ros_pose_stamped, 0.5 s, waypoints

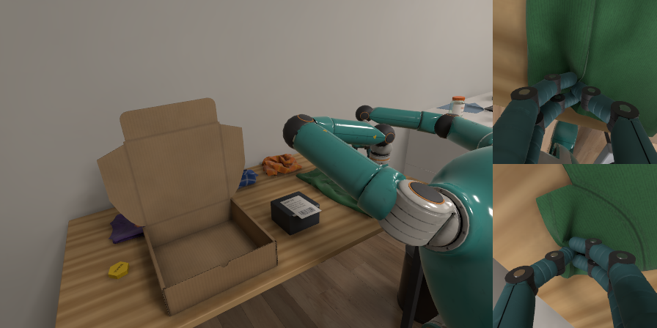R 613 -253 819, 0 1 -100, 54 84 1, 0, tips 0 -8 145, 12 2 146, -12 4 146. L 364 -29 833, 0 0 -100, 23 -97 0, 0, tips 0 5 146, 12 -6 148, -12 -1 146. Base. Camera -165 726 1362, 82 -42 -39, -49 -87 -9
right_pose: {position: {x: 0.6133, y: -0.2533, z: 0.8186}, orientation: {x: 0.279, y: 0.960, z: 0.005, w: 0.001}}
right_gripper: {position: 0.0000}
right_thumb: {thumb_x: 0.0000, thumb_y: -0.0084, thumb_z: 0.1452}
right_index: {index_x: 0.0115, index_y: 0.0018, index_z: 0.1463}
right_middle: {middle_x: -0.0115, middle_y: 0.0039, middle_z: 0.1462}
left_pose: {position: {x: 0.3640, y: -0.0290, z: 0.8334}, orientation: {x: -0.993, y: -0.116, z: 0.001, w: 0.002}}
left_gripper: {position: 0.0000}
left_thumb: {thumb_x: 0.0000, thumb_y: 0.0047, thumb_z: 0.1459}
left_index: {index_x: 0.0115, index_y: -0.0060, index_z: 0.1476}
left_middle: {middle_x: -0.0115, middle_y: -0.0008, middle_z: 0.1461}
base: {forward: 0.0000, left: 0.0000, turn_left: 0.000}

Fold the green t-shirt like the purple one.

right_pose: {position: {x: 0.6134, y: -0.2533, z: 0.8180}, orientation: {x: 0.280, y: 0.960, z: 0.005, w: 0.001}}
right_gripper: {position: 0.0009}
right_thumb: {thumb_x: 0.0000, thumb_y: 0.0186, thumb_z: 0.1286}
right_index: {index_x: 0.0115, index_y: -0.0195, index_z: 0.1340}
right_middle: {middle_x: -0.0115, middle_y: -0.0168, middle_z: 0.1346}
left_pose: {position: {x: 0.3445, y: -0.0300, z: 0.8337}, orientation: {x: -0.999, y: -0.032, z: 0.000, w: 0.002}}
left_thumb: {thumb_x: 0.0000, thumb_y: -0.0239, thumb_z: 0.1270}
left_index: {index_x: 0.0115, index_y: 0.0196, index_z: 0.1339}
left_middle: {middle_x: -0.0115, middle_y: 0.0198, middle_z: 0.1337}
base: {forward: 0.0001, left: 0.0000, turn_left: 0.000}
